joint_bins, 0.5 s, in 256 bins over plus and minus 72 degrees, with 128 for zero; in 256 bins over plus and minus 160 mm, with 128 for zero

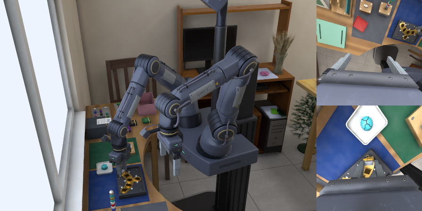R joints -40 63 -18 83 -2 46 80, 481 44 35, -1 -1 -100, -75 -67 1, 30. L joints -13 3 -28 97 -19 76 -11, 376 373 286, 0 0 -100, 0 -100 0, 110. Torso joints 517. Base. Camera 705 1190 972, -30 -83 -47, -93 36 -3

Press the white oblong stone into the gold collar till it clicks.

129 132 128 119 129 134 128 69 128 128 128 128 128 128 128 255 128 128 128 128
